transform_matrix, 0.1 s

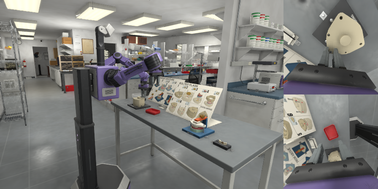R 431 -220 262, 0 0 -100, -100 -1 0, 50. L 490 40 95, 0 0 -100, -58 81 0, 17. Base. Camera -401 -1299 471, 53 82 -22, 84 -54 1
right matrix: 0.005 -1.000 -0.004 0.431 -1.000 -0.005 0.000 -0.220 0.000 0.004 -1.000 0.262; gripper: 0.050
left matrix: -0.811 -0.584 -0.003 0.490 -0.584 0.811 0.002 0.040 0.002 0.003 -1.000 0.095; gripper: 0.017
base: 0.000 0.000 0.000

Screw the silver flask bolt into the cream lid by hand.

right matrix: 0.005 -1.000 -0.003 0.431 -1.000 -0.005 0.000 -0.220 0.000 0.003 -1.000 0.262
left matrix: -0.395 -0.919 -0.004 0.490 -0.919 0.395 0.000 0.040 0.001 0.003 -1.000 0.096
